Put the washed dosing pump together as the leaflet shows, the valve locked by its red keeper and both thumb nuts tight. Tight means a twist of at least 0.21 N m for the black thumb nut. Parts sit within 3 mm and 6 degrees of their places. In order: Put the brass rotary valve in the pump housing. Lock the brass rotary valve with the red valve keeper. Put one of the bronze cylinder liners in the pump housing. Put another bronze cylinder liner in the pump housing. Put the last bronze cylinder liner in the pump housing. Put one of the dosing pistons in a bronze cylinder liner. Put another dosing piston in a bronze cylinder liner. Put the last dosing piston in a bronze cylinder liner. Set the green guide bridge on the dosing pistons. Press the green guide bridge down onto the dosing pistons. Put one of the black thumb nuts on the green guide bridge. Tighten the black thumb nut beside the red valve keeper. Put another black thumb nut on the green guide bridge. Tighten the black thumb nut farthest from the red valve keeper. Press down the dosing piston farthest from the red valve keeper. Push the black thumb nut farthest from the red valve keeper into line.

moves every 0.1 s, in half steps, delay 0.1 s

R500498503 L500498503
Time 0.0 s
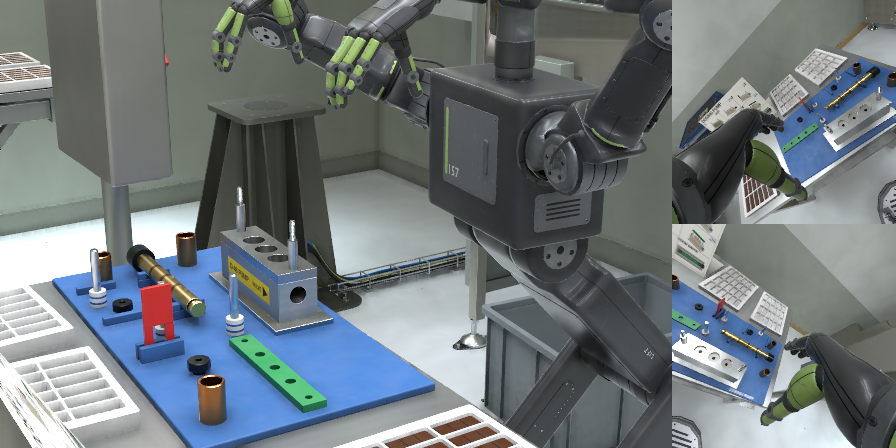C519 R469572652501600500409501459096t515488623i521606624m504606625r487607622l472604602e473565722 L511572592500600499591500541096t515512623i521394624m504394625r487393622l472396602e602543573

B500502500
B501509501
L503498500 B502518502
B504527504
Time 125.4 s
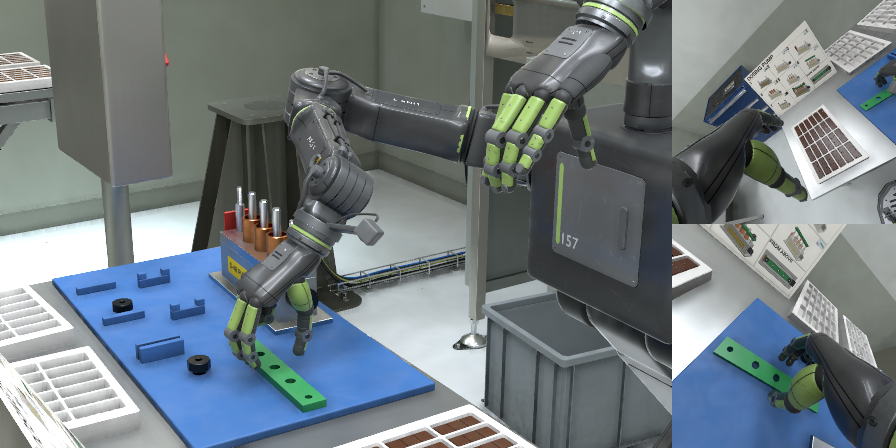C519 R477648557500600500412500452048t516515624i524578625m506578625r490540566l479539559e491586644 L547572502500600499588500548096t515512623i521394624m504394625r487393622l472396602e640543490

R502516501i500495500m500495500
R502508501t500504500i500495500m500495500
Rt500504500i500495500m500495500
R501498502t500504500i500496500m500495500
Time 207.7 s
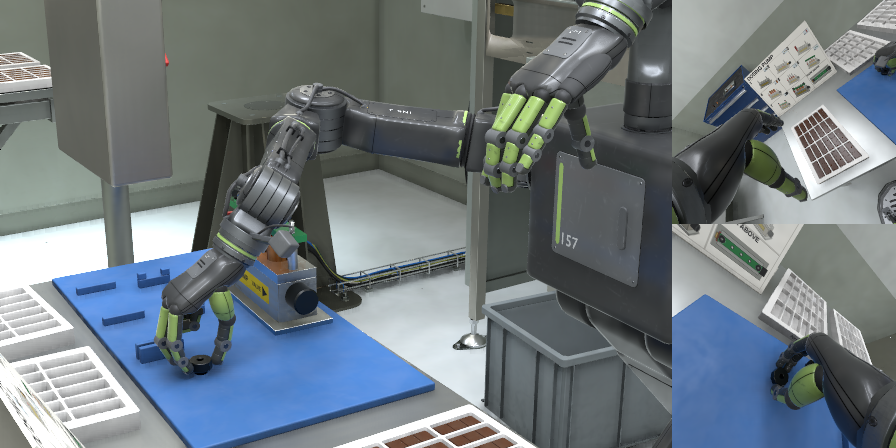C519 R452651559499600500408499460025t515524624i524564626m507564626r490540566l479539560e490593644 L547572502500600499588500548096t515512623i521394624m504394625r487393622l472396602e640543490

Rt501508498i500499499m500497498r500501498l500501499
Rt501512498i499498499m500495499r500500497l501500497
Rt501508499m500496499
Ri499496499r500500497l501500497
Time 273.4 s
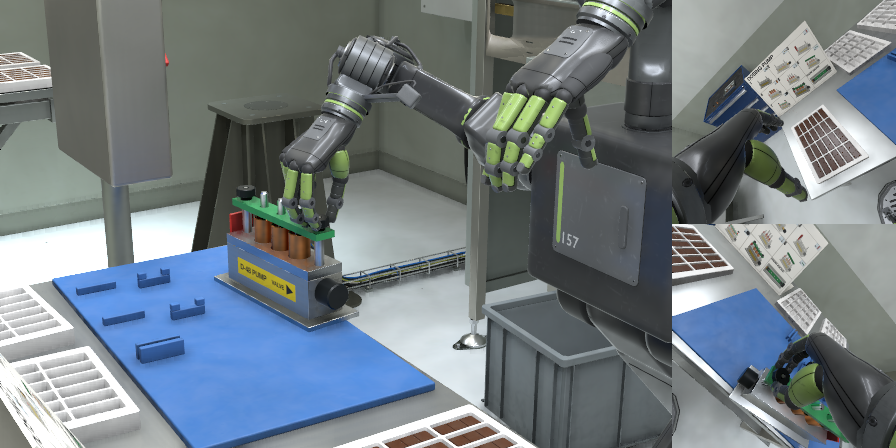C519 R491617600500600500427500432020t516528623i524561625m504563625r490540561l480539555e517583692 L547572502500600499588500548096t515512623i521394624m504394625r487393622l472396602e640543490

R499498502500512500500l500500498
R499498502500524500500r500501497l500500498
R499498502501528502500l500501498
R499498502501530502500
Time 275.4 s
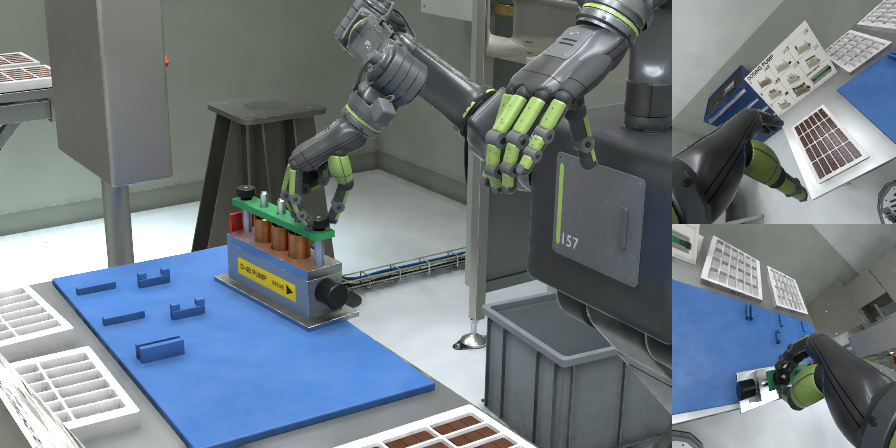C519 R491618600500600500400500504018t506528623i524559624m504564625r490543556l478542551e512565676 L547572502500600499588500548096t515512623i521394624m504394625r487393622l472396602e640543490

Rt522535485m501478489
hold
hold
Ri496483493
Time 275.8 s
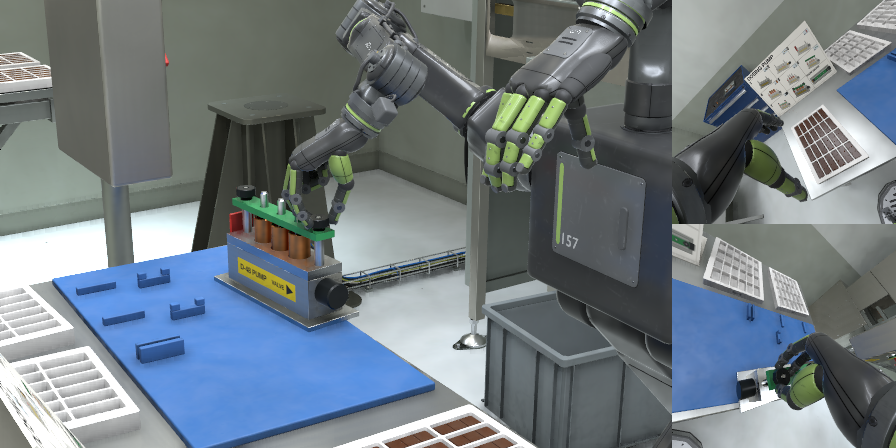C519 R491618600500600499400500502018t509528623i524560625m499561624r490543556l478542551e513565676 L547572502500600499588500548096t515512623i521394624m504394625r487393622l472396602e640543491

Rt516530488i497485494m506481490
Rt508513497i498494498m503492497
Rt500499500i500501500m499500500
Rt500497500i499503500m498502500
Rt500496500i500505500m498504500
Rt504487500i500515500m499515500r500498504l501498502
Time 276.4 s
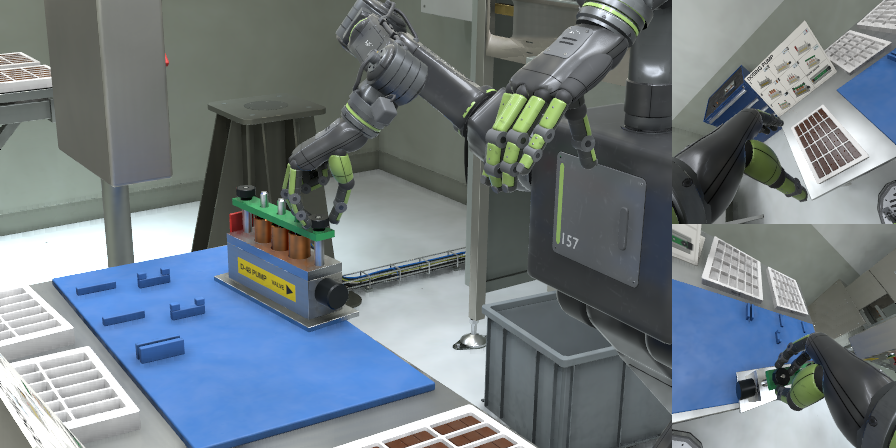C519 R491618600500600499400500503023t508526623i525563625m498563625r490543556l478542551e513565676 L547572502500600499588500548096t515512623i521394624m504394625r487393622l472396602e640543491

Rt505480500i500526499m503521500r500499503l501498503
Rt505484501i499520500m506518500r500498507l501498506
Rt503492501i499510500r500500504l500500504
Ri499500500m505503500r500500504l500500503
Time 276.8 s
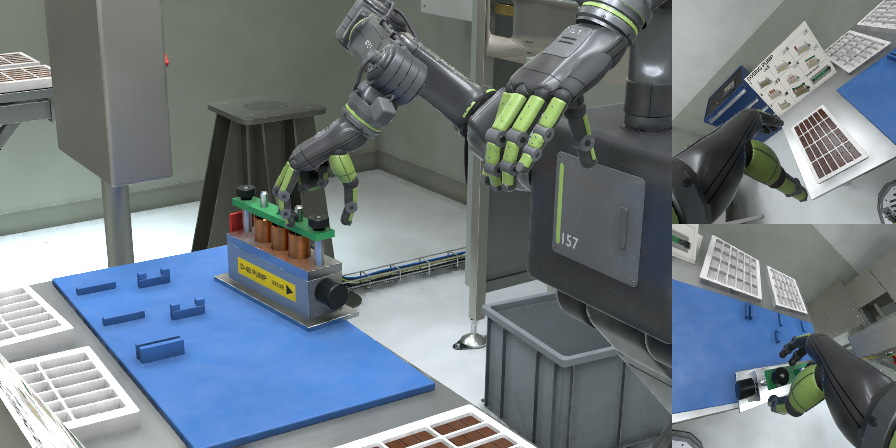C519 R491618600500600499400500504062t513508624i524587625m502584625r490541561l479539555e513565676 L547572502500600499588500548096t515512623i521394624m504394625r487393622l472396602e640543491

Rt501501500r500500502l500500502
Rm502500500r500500502
Rl500500502
Rr500500502
Rr500499501
R502492499r500499501
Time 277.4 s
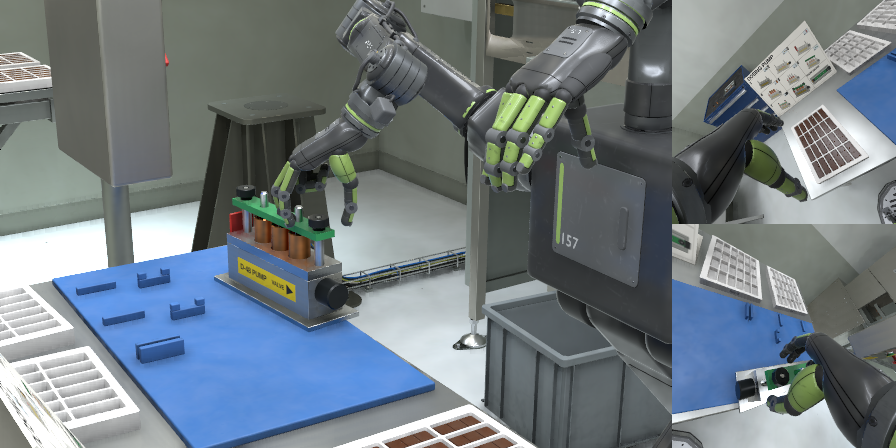C519 R491618600500600499400500504062t515508624i524585625m506585625r490541565l478539559e513565676 L547572502500600499588500548096t515512623i521394624m504394625r487393622l472396602e640543491

R502484499r500499501
R502474499
R504462501
R523444500
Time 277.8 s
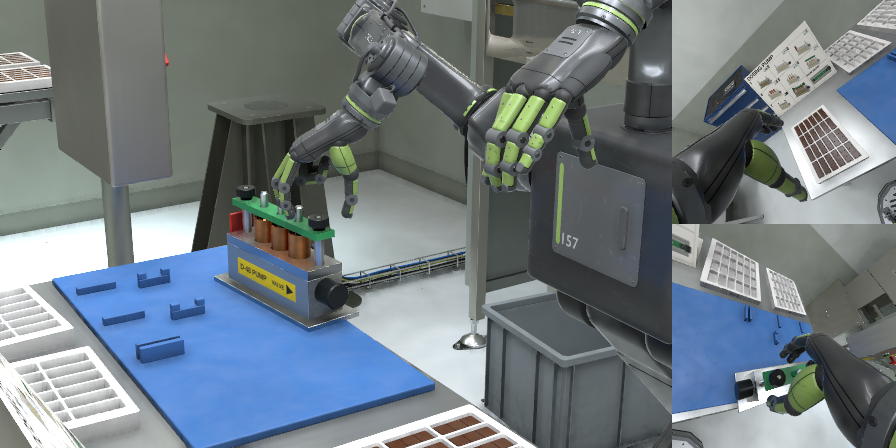C519 R491614600500600499400500504062t515508624i524585625m506585625r490540566l478540559e513564676 L547572502500600499588500548096t515512623i521394624m504394625r487393622l472396602e640543490

R547428497
R565420494
R573416494
R559434495e533458491
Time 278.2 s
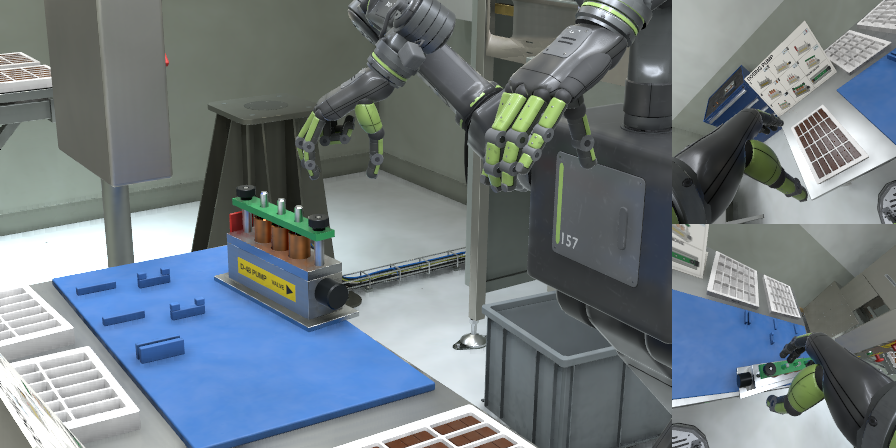C519 R502598599500600499400500503062t515508624i524585625m506585625r490540566l478540559e518558675 L547572502500600499588500548096t515512623i521394624m504394625r487393622l472396602e640543491

R535460498
R515482500
R504494501
R500498500
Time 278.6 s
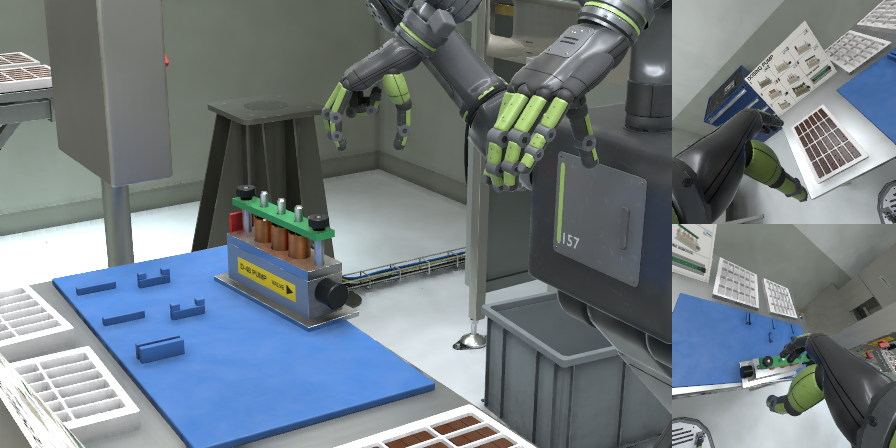C519 R509590599500600499400500503062t515508624i524585625m506585625r490540566l478540559e522551673 L547572502500600499588500548096t515512623i521394624m504394625r487393622l472396602e640543490

hold
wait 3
R498500501
hold
R498500501
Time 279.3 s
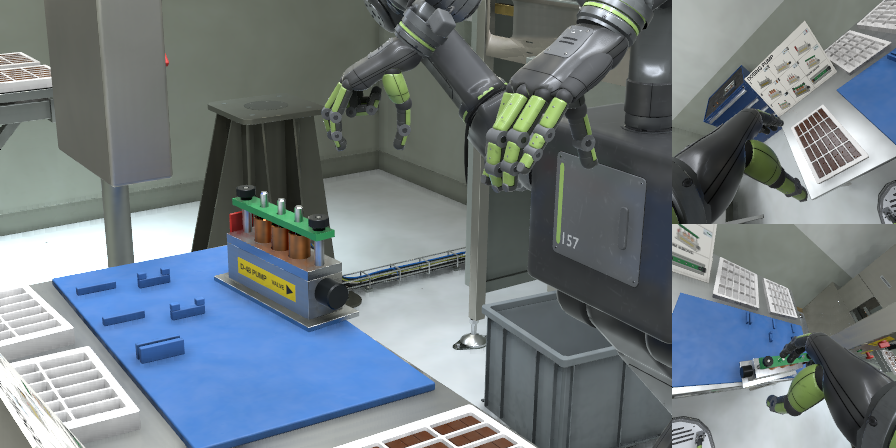C519 R509590599500600499400500503062t515508624i524585625m506585625r490540566l478540559e522551673 L547572502500600499588500548096t515512623i521394624m504394625r487393622l472396602e640543490

hold
hold
hold
hold
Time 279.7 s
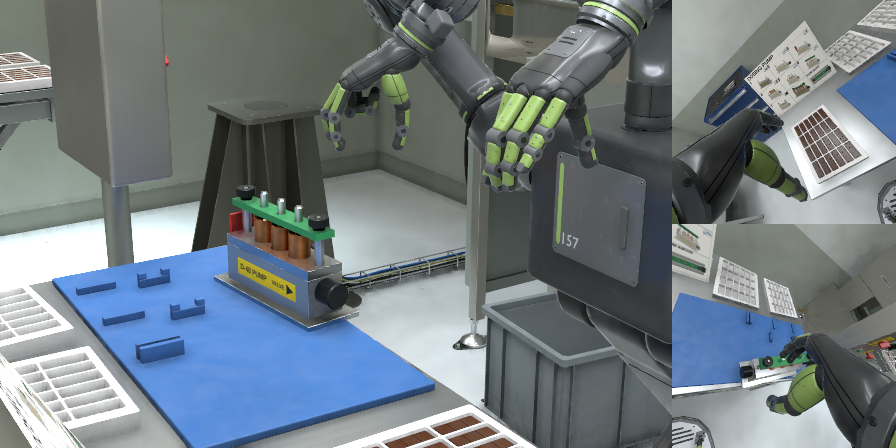C519 R508590599500600499400500503062t515508624i524585625m506585625r490540566l478540559e522551673 L547572502500600499588500548096t515512623i521394624m504394625r487393622l472396602e640543490

hold
hold
hold
hold
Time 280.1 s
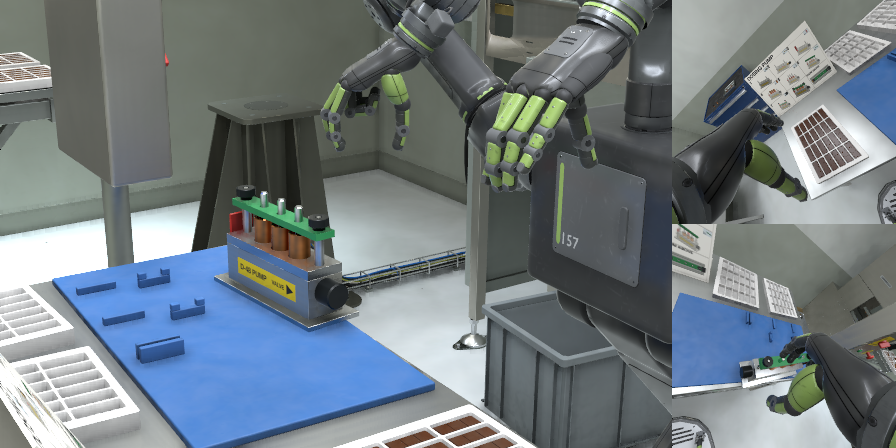C519 R508590599500600499400500503062t515508624i524585625m506585625r490540566l478540559e522551673 L547572502500600499588500548096t515512623i521394624m504394625r487393622l472396602e640543490

done
